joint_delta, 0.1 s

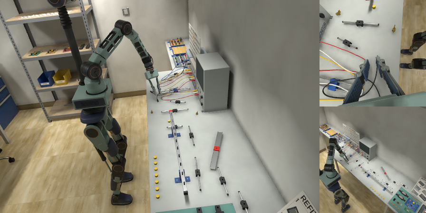R joints -39 52 7 102 -47 49 149, 439 213 75, 20 -46 -87, -92 -39 0, 26. Torso joints 444. Base. Camera 447 -1410 994, 0 84 -55, 99 -6 -10

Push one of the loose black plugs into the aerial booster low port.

R507509501477533523512500
